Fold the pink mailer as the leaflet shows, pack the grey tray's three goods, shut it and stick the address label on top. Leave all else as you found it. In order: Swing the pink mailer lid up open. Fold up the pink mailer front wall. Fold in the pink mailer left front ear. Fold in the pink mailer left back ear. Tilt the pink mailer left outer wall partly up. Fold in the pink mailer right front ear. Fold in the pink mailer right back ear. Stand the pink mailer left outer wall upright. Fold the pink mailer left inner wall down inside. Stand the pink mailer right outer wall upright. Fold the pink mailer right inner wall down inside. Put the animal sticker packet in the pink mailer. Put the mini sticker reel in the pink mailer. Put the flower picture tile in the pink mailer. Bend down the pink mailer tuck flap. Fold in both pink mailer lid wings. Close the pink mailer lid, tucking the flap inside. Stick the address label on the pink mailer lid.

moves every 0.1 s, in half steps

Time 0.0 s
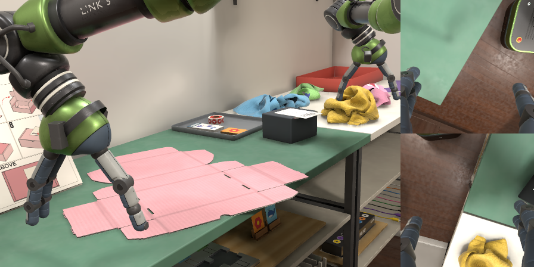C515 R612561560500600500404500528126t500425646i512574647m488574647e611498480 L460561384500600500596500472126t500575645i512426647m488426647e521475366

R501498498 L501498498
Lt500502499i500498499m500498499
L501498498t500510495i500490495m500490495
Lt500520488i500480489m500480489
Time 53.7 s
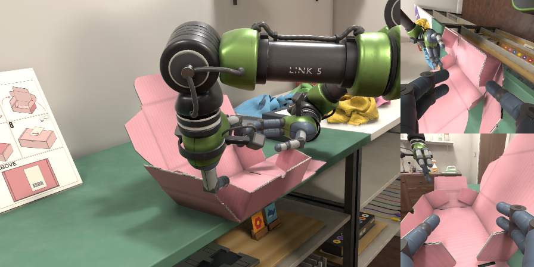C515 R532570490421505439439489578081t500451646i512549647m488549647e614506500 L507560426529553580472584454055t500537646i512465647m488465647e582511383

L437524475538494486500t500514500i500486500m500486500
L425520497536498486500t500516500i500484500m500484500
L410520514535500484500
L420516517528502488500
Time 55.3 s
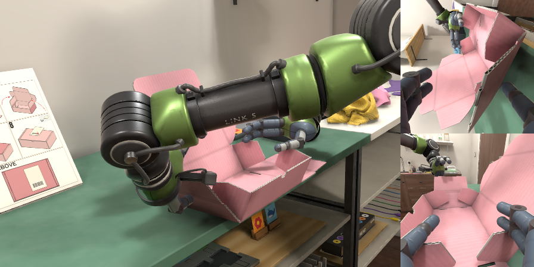C515 R531570490421505439439489579082t500451646i512550647m488550647e614506499 L493564435533521592486597483099t500559646i512442647m488442647e559508384

L516502523528490480500
R505508495500504500500 L513504511531490475500
R503510495501506502500t500507500i500492500m500492500 L510504508532492473500
R505510497502508501500t500514499i500487500m500486500 L510504508534496472500
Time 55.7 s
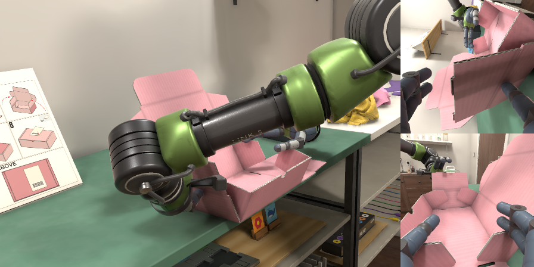C515 R531570490420505440440489579079t500453646i512548647m488549647e615506499 L495564438529502596499600498100t500559646i512442647m488442647e557507384

R506512498502506501500t500527496i500475498m500474498 L508502508532498473500
R506512500502508501500t500528493i500475496m500474496 L505500505524500481500
R505512503503508503500t500522494i500479496m500478496 Lt500501500
R505510503505508503500t500513497i500487498m500486498
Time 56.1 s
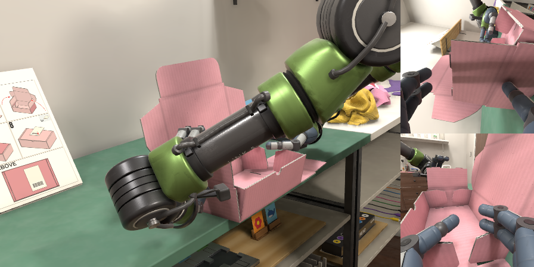C515 R532572490417505444444487582021t500483640i512521644m488521644e617507497 L496564439528485595511599513100t500560646i512442647m488442647e548504383

R503510503505508503500t500500502i500497501m500497501 Lt500500499
Rt500493504i500504502m500504502 L504498501
R502506499502504501500t500490504i500507502m500508502
hold
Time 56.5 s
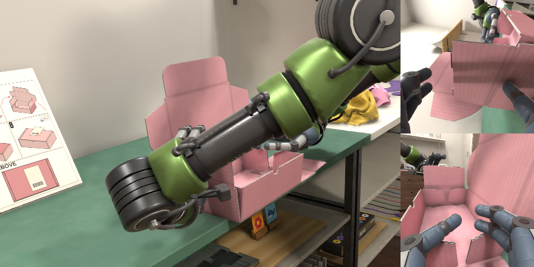C515 R532572491415505447447484583019t500482643i512520645m488517644e619508496 L496563439528484595511599513101t500560645i512442647m488442647e548504383

Rt500494502i500503501m500506502 L501500502499500498500
Rt500496502i500500501m500504502
Rt500498502i500501501 Lt500500501
Rt500502500i500498500m500500501 L502498501
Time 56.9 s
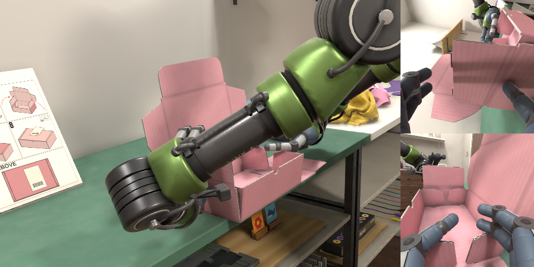C515 R531572491415505447447483583025t500479645i512523646m488520645e619508496 L496563439528485595511599513100t500560645i512442647m488442647e548504383

Rt500503499i500496499m500498500 Lt500499501
R504508499t500501499m500500501
Rt500498500i500498500m500502501
Rt500496501
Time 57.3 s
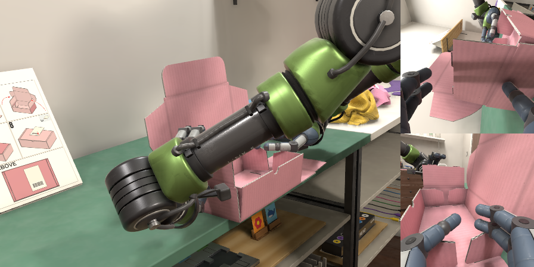C515 R531572491415505447447483583019t500482644i512520646m488517645e619508496 L496563439528485595511599513100t500560646i512442647m488442647e548504383

Ri500501501m500504501
Rt500496501
Ri500501500 L503498503
Ri500501500m500505501
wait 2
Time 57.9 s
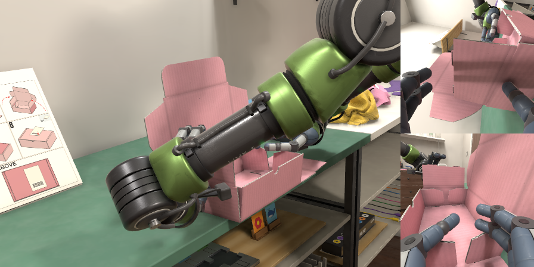C515 R532572491415505447447483583022t500481644i512521646m488518645e619508496 L496563439528485595511599513100t500560646i512442647m488442647e549504384

Rt500497501
hold
L502500501
R503508497 L504510501
R504510499 L505520503499500502500t500496500i500504500m500503500
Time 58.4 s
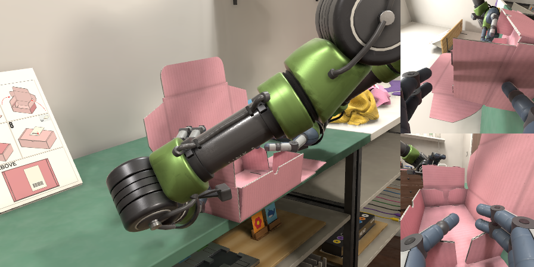C515 R532572491415505447447483583023t500480645i512521646m488518645e619508496 L496564439528485595511599513099t500559646i512442647m488442647e548504384

L507528504t500496500m500504500
L508530506495498505500t500492500i500508500m500508500
L511524510487500512500t500489500i500512500m500511500
R503510497i500501500 L512514513475500521500t500489500i500512500m500511500
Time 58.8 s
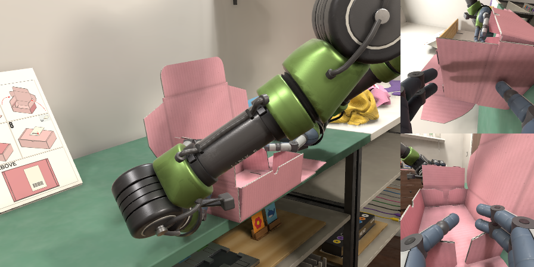C515 R531572491415505447447483583023t500480645i512521646m488518645e619508496 L497569440528490595507599509079t500548646i512452647m488452647e547503384

L512504515468500527500t500498500i500502500m500502500
L515498517465500530500t500490499i500507500m500507500
L514494515463498531500t500482498i500513499m500514499
L512494515463498531500t500480497i500516499m500516499
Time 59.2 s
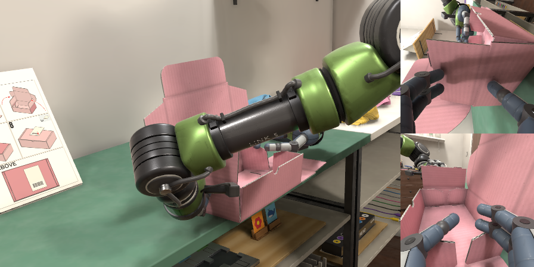C515 R532572491415505447447483583023t500480645i512522646m488518645e619508496 L499569443528514595491599489054t500534645i512462646m488463646e562509385

R503510497 L512496515463498533500t500504500i500501500m500501500
L512500515463500533500t500510501
L512502515463500533500i500494501
L514502515463500533500t500503501i500497501m500499500
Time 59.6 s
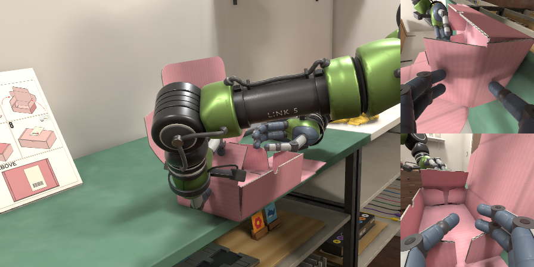C515 R532572491415505447447483583023t500480645i512522646m488518645e619508496 L501570445523538590474591469061t500540645i512462646m488461647e573511385

L514504515463500533500
L512504515463500533500t500499500i500499500
L512508513463498533500t500496500i500503500m500503500
L512510513463498533500t500492499i500506499m500506499
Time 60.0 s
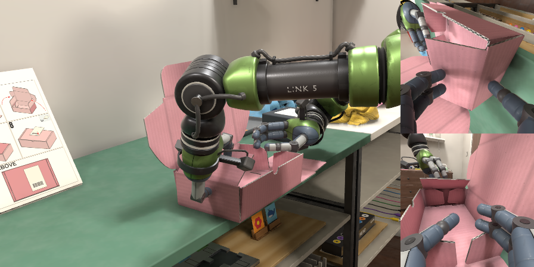C515 R532572491415505447447483583023t500480645i512522646m488518645e619508496 L503571446514559580458577451058t500538645i512461647m488463647e582511384

L512512513466498534500t500487498i500511499m500509499
L509512512466498534500t500490498m500508499
L507514511466496536500t500504501i500502501m500498501
L507514511466496536500i500501501m500497501
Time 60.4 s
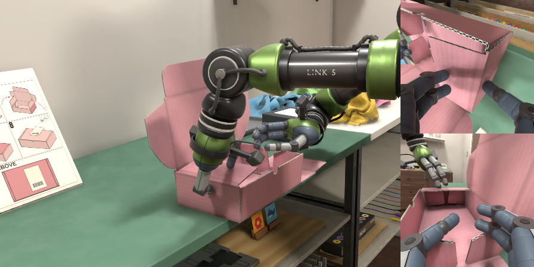C515 R532572491415505447447483583022t500480645i512522646m488517645e619508496 L504573448500574567447557437047t500532645i512466646m488468646e588511382

L507518511466496536500
L507518511466498536500t500501500i500502500m500501500
L506520509466498536500t500498500i500503500m500501500
L504522507466498536500t500497500i500501500m500502500
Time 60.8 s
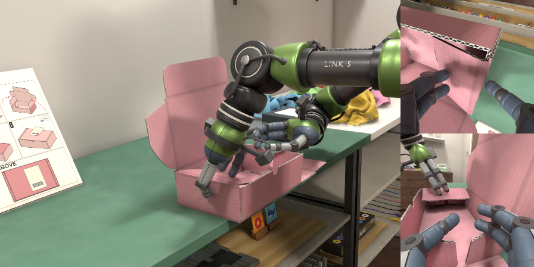C515 R532572491415505447447484583022t500480645i512522646m488517645e619508496 L504576449484584552439533428050t500534646i512467647m488468647e590511379

L502524506464498536500t500496499i500503499m500503499
L501526504464500536500t500495499i500504499m500504499
L499528502464500536500
L498530501466500536500i500503500
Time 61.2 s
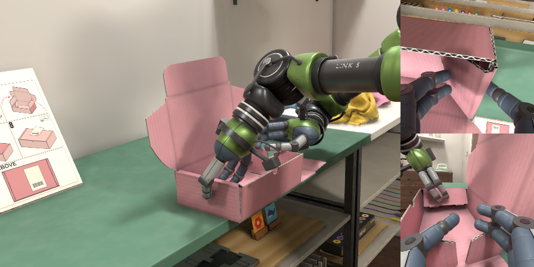C515 R532572491415505447447484583022t500480645i512522646m488517645e619508496 L504579449466587536435506424042t500529645i512468646m488471646e589511379

L498532499466500534500
L495530495465498532500
L492524492471494524500t500497500i500505500m500504500
L490514492481490515500i500505500
